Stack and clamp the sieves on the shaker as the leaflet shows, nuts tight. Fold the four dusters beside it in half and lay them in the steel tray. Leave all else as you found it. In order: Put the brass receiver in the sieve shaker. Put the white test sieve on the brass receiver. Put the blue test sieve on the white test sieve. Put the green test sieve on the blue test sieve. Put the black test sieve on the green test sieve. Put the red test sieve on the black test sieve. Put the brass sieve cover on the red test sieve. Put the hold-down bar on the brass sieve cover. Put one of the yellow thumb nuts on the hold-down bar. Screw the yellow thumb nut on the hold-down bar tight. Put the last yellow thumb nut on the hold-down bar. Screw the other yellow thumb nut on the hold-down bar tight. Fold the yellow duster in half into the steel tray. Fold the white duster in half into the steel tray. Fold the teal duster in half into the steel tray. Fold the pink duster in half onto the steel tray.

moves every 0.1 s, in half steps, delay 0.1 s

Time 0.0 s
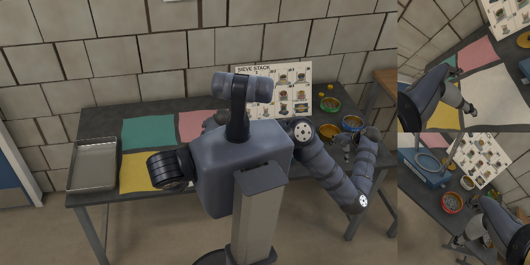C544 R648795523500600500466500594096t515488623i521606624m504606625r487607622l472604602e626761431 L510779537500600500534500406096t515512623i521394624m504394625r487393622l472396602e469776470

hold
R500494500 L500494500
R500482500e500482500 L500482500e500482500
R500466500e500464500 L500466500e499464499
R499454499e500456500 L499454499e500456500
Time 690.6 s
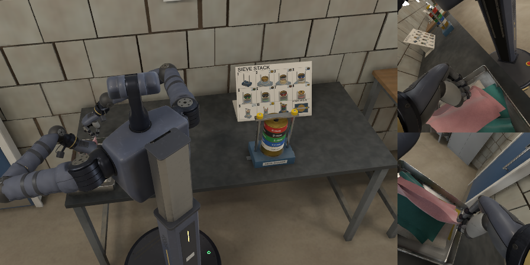C544 R359802566497600500401497486000t516530624i524544623m506545624r490543556l478542551e457736599 L371802517503600500401503487000t517471623i520456623m506458623r490457556l478458551e317753445

R524530503 L524528503
R523530501 L522530504
R522532504 L521532503
R520534504e513508502 L518532502
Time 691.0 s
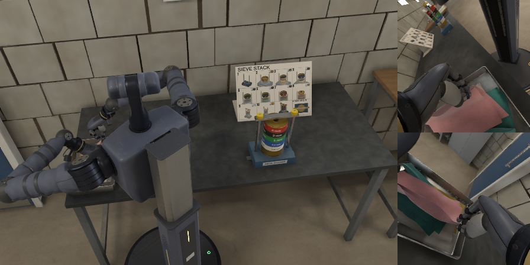C544 R364809566497600499401497486000t516530624i524544623m506545624r490543556l478542551e461740600 L376809518503600500401503487000t517471623i520456623m506458623r490457556l478458551e318757447

R517534501e508512500 L517532501e504510510
R513530502 L514530501
R511526501 L510528502
R508520500 L507522502
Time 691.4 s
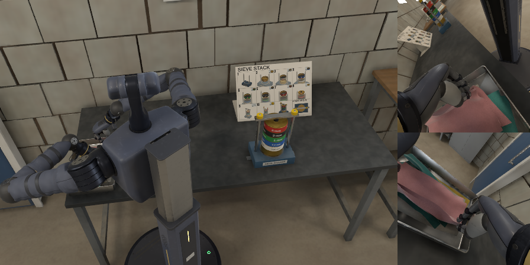C544 R367816567497600499401497486000t516530624i524544623m506545624r490543556l478542551e463743600 L379816518503600501401503487000t517471623i520456623m506458623r490457556l478458551e319759449

R504514499 L504514499
R500508500 L501506499
L500502500
R500500500
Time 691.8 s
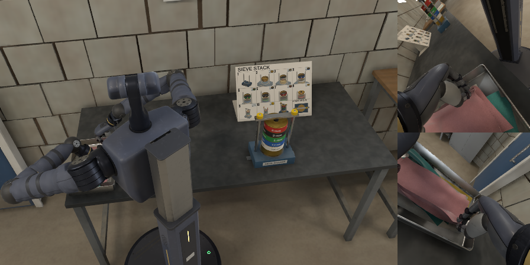C544 R368818567497600499401497486000t516530624i524544623m506545624r490543556l478542551e463744600 L380818518503600500401503487000t517471623i520456623m506458623r490457556l478458551e319760449

hold
Ri496493497 Lt500482495m499505497
R503500500t500515495i498499499m500498497r500499502l500499501 L497502500t500486496i501502499m500499499r500501502l500501501
R504502502t499505499i501511502m500511500r500498506l501499503 L494504500t499495499i503488502m501486502r500503506l501501502
R506504500t499498501i502520502m500516501r500496507l501498507 L493502498t498502501i503479502m501482502r500503509l501502507
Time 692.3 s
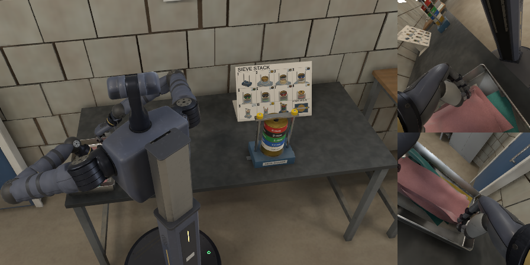C544 R369819567497600500401497486000t516530623i522544624m506546624r490543557l478541551e464744600 L380819518503600501401503487000t517469623i521455623m506457623r490457557l478459552e319761449

Rt499496501i502523502m500519502r500498507l500498505 L493502498t498505502i501480502m500478502
R503502500m500514501r500499505l500499502 L494502500i501486501l500501505
R503500500i500508499r500500502l500500502 L494500500i500495500m500492501r500500502l500501502
R503494500i500501500m500502500r500500502 L497494500
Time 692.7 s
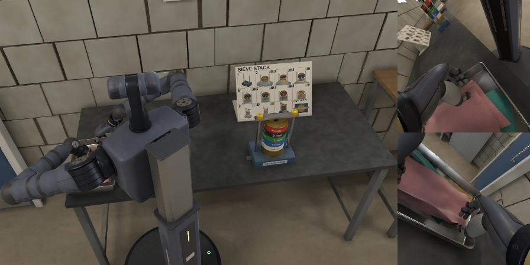C544 R369819567497600500401497486023t515527624i524566626m506566625r490540565l478539557e464745600 L378819518503600501401503487024t515473625i524434626m506434625r490460565l478461558e319760448

R500488500l501499502 L500488500l501500501
R500480500l500500501 L501480499
R500470500t500501500l500500501 L500470500
R500458500l500500501 L500458500
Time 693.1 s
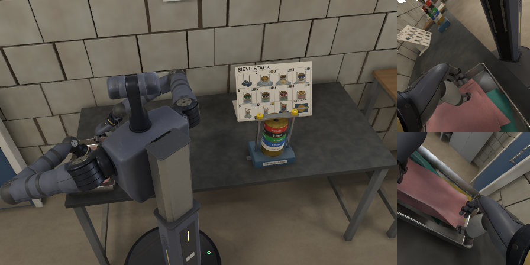C544 R369816567497600499401497486025t515527624i524566626m506566625r490540566l478539559e465742600 L378816518503600501401503487025t515473625i523434625m506433625r490460566l479461559e319759448

R500448500 L500450500
R500442500e504462504 L501440499
R500434500e504454504 L501436499
R500432500 L500434500
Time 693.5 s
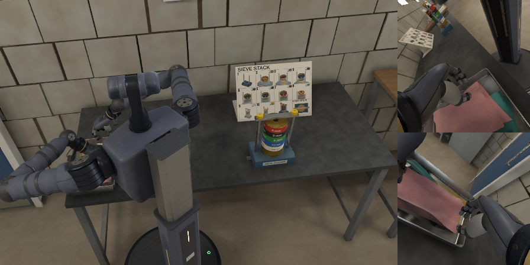C544 R369804567497600500401497486023t515528624i524566626m506566625r490540566l478539560e466734601 L378804518503600501401503487025t515473625i523434625m506433625r490460566l479461559e317753448

R500436500 L500436500
R500446500 L500446500
R500462500 L500462500
R500480500 L500482500
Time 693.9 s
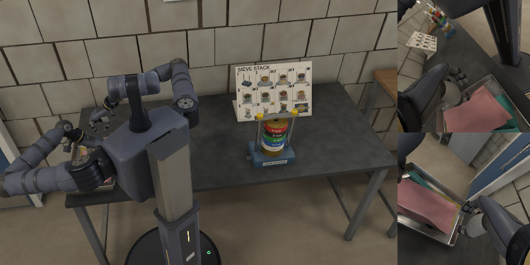C544 R369792567497600500401497486023t515528624i524566626m506566625r490540566l478539560e467729602 L378792518503600501401503487025t515473625i523434625m506433625r490460566l479461559e316750449

L500496500
L500500500
Le499492501
hold
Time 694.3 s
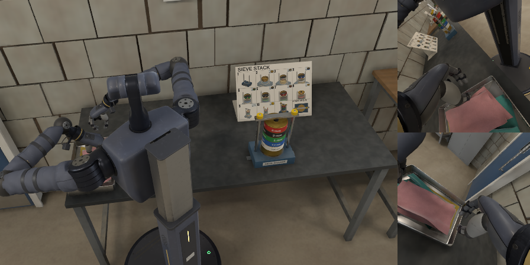C544 R369790567497600500401497486023t515528624i524566626m506566625r490540566l478539560e468728602 L378790518503600501401503487025t515473625i523434625m506433625r490460566l479461559e316748449

hold
R501494499t500496500i500504500m500504500 L500494500t500503499i500496500m500497500
R500486500t500487500i500513500m500512500 L500486500t500512499i500488500m500488500
R500480500t500479500i500521500m500520500 L500480500t500520500i500480500m500480500
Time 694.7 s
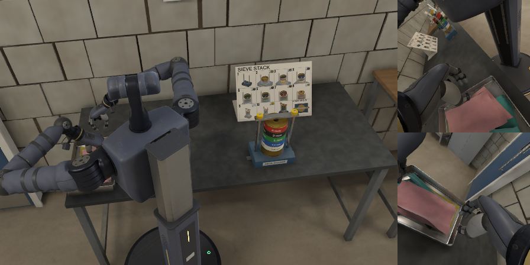C544 R369789567497600499401497486027t515526624i524568626m506568625r490540566l478539560e468728602 L378789518503600501401503487027t515474624i523432625m506432625r490460566l479461559e315747449

R500476500t500474500i500525500m500525500 L500476500t500526500i500475500m500475500
R500472500t500473499i500526499m500527500 L500474500t500526500i500474500m500474500
R500472500t500479498i500519498m500521500 L500472500t500521498i500481499m500479500
R500474500 L501472499
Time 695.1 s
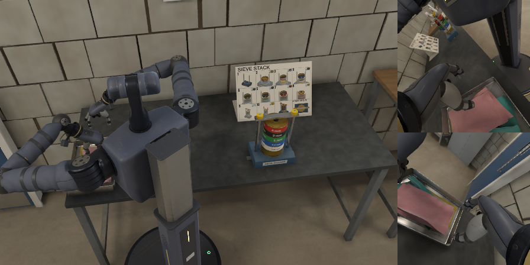C544 R369784567497600499401497486079t515500625i524595626m506594626r490540566l478539560e468726602 L378784518503600501401503487079t515500625i524405626m507406626r490460566l479461559e315746450

R500474500i500504499 L501474499i500496499
R500476500 L500476500i500497499
R500478500e501480499 L500480500
R500484500e499486499 L500486500
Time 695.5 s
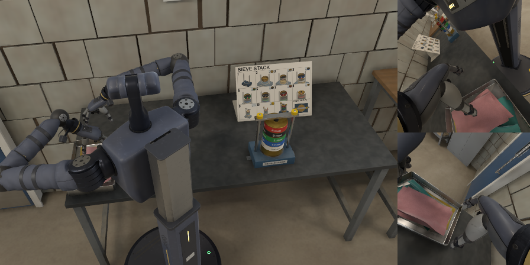C544 R369778567497600499401497486096t515488623i524606624m507606625r490540566l478539560e469722601 L378778518503600501401503487096t515512623i524395624m507394626r490460566l479461559e315743450

R500490500e503494500 L500490500
R500496500
R500498500
L500498500
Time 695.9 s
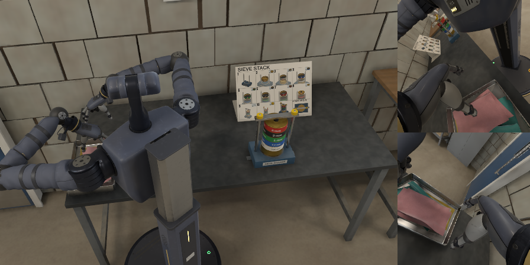C544 R369776567497600499401497486096t515488623i524606624m507606625r490540566l478539560e469721601 L378776518503600501401503487096t515512623i524394624m507394626r490460566l479461559e315742451

hold
hold
hold
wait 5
B494500500
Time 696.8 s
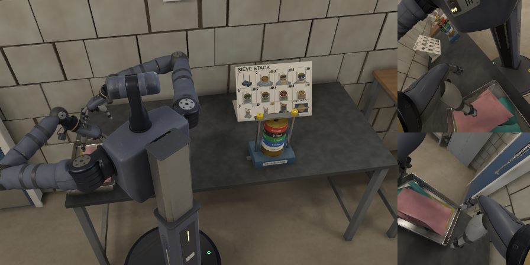C544 R369776567497600499401497486096t515488623i524606624m507606625r490540566l478539560e469721601 L378776518503600501401503487096t515512623i524394624m507394626r490460566l479461559e315742451

B483500500
B471500501
B461500501
B452500501
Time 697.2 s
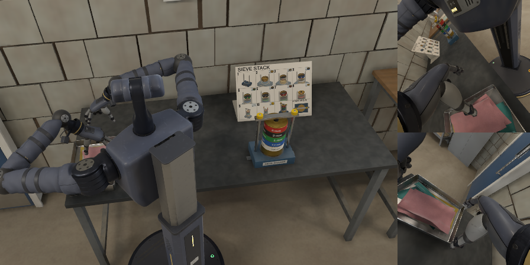C544 R377776559497600499401497486096t515488623i524606624m506606625r490540566l478539560e477721593 L386776510503600500401503487096t515512623i524394624m507394626r490460566l479461559e322742442

B445500501
B439500501
B436500500
B436500500
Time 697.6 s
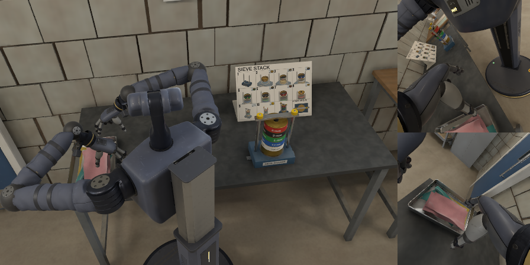C544 R395776539497600499401497486096t515488623i524606624m506606625r490540566l478539560e494721573 L404776490503600500401503487096t515512623i524394624m507394626r490460566l479461559e340742423

B438500500
B441500500
B447500500
B456500500
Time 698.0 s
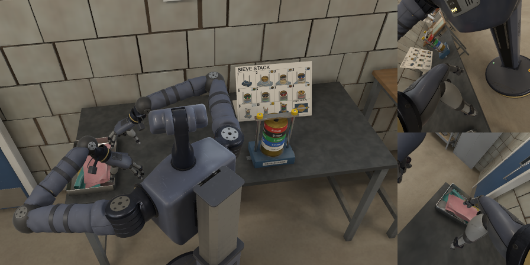C544 R413776519497600500401497486096t515488623i524606624m506606625r490540566l478539560e512721554 L421776471503600501401503487096t515512623i524394624m507394626r490460566l479461559e358742403

B466500500
B476500500
B488500500
hold
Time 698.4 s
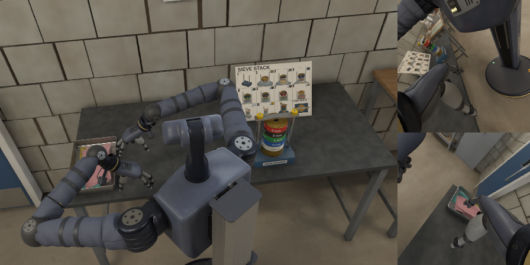C544 R420776511497600500401497486096t515488623i524606624m506606625r490540566l478539560e519721546 L429776462502600501401502487096t515512623i524394624m507394626r490460566l479461559e365742395

hold
B500500500
hold
hold
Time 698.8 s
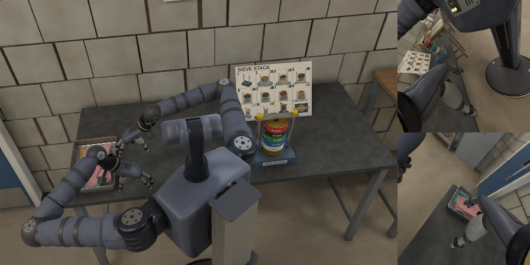C544 R420776512497600499401497486096t515488623i524606624m506606625r490540566l478539560e519721546 L429776463503600501401503486096t515512623i524394624m507394626r490460566l479461559e365742395

hold
hold
hold
hold
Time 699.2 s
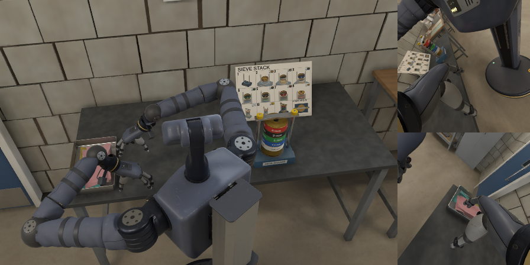C544 R420776512497600499401497486096t515488623i524606624m506606625r490540566l478539560e519721546 L429776463503600501401503487096t515512623i524394624m507394626r490460566l479461559e365742395

hold
hold
hold
hold
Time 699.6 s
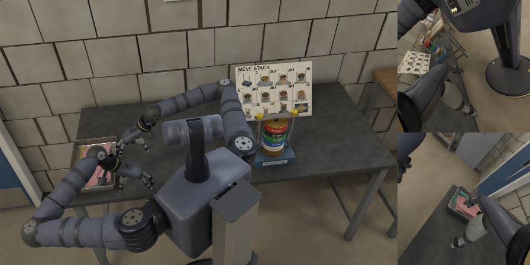C544 R420776511497600499401497486096t515488623i524606624m506606625r490540566l478539560e519721546 L429776463503600501401503487096t515512623i524394624m507394626r490460566l479461559e365742395

hold
hold
hold
hold
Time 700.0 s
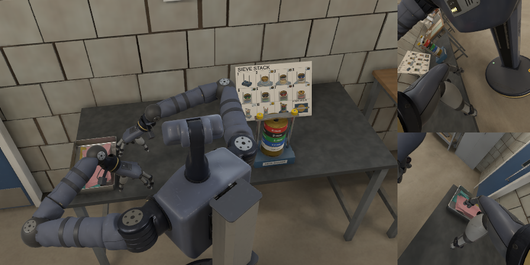C544 R420776511497600499401497486096t515488623i524606624m506606625r490540566l478539560e519721546 L429776463503600501401503487096t515512623i524394624m507394626r490460566l479461559e365742395

hold
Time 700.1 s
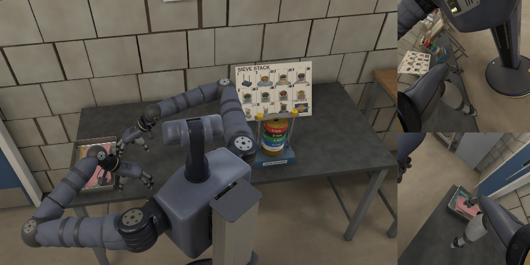C544 R420776511497600499401497486096t515488623i524606624m506606625r490540566l478539560e519721546 L429776463503600501401503487096t515512623i524394624m507394626r490460566l479461559e365742395

hold
hold
hold
hold
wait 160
done
